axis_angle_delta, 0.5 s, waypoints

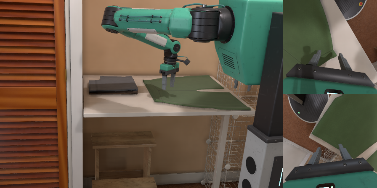R 431 -193 96, 0 0 -100, 79 61 0, 60. L 503 200 95, 0 0 -100, -58 82 0, 60. Base. Camera -1063 803 620, 91 -27 -33, -26 -96 5

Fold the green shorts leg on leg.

right position: -4.4 1.0 -4.9; rotation: -0.01 0.00 -1.00 29.6
left position: 3.4 3.3 -4.6; rotation: 0.01 -0.01 1.00 33.6
base: 0.0 0.0 0.0
